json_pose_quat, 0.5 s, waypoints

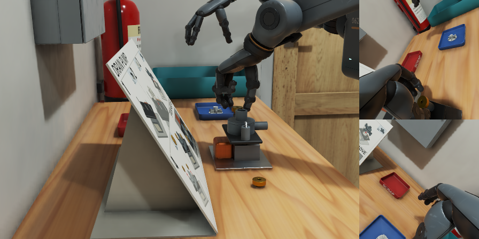R 530 -191 233, 0 0 -100, 100 0 0, 96, tips 17 -13 122, 29 106 123, 6 107 125, -18 107 121. L 553 147 116, 1 0 -100, -61 79 0, 36, tips 17 -20 124, 26 -72 125, 6 -73 125, -13 -40 67. Camera 858 1060 341, -18 -95 -27, -98 19 -2
{"right": {"position": [0.530, -0.191, 0.233], "rotation": [0.000, -0.707, -0.708, 0.002], "gripper": 0.096, "thumb": [0.017, -0.013, 0.122], "index": [0.029, 0.106, 0.123], "middle": [0.006, 0.107, 0.125], "ring": [-0.018, 0.107, 0.121]}, "left": {"position": [0.553, 0.147, 0.116], "rotation": [0.004, -0.320, 0.947, -0.001], "gripper": 0.036, "thumb": [0.017, -0.020, 0.124], "index": [0.026, -0.072, 0.125], "middle": [0.006, -0.073, 0.125], "ring": [-0.013, -0.040, 0.067]}}

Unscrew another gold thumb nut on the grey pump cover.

{"right": {"position": [0.531, -0.191, 0.233], "rotation": [0.000, -0.707, -0.707, 0.002]}, "left": {"position": [0.551, 0.150, 0.116], "rotation": [0.002, 0.141, 0.990, -0.001], "thumb": [0.016, -0.020, 0.124], "middle": [0.006, -0.074, 0.125]}}
